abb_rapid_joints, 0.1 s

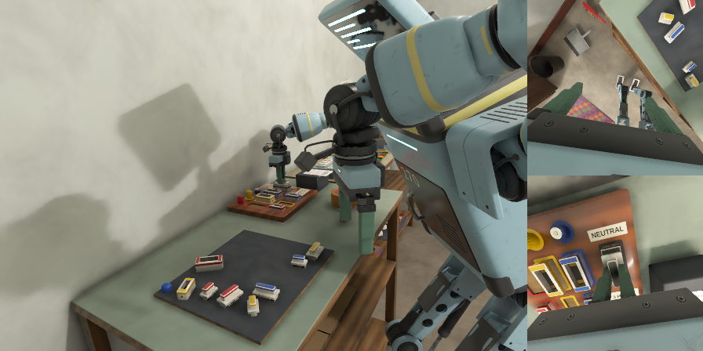R joints 104 84 -91 80 -89 78 -149, 422 -631 69, 1 0 -100, -57 -82 0, 14. L joints 8 133 32 133 126 -69 55, 345 260 267, 0 0 -100, 0 -100 0, 110. Torso joints 419. Base. Camera 488 774 539, 1 -95 -30, -100 2 -9
T_ROB_R: MoveAbsJ [104.2,84.1,-90.5,80.3,-89.3,77.9,-149.2], vmax, fine, tool0;
T_ROB_R: g_MoveTo 13.9;
T_ROB_L: MoveAbsJ [7.6,132.7,32.0,133.1,125.8,-68.8,55.2], vmax, fine, tool0;
T_ROB_L: g_MoveTo 110.0;
Set_torso [418.7];
Set_base [0.0,0.0,0.0];

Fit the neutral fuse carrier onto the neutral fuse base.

T_ROB_R: MoveAbsJ [102.3,83.2,-91.4,78.9,-88.8,75.3,-149.7], vmax, fine, tool0;
T_ROB_R: g_MoveTo 0.0;
T_ROB_L: MoveAbsJ [7.2,133.1,32.3,132.8,126.0,-68.7,55.2], vmax, fine, tool0;
Set_base [-0.2,-0.1,0.0];
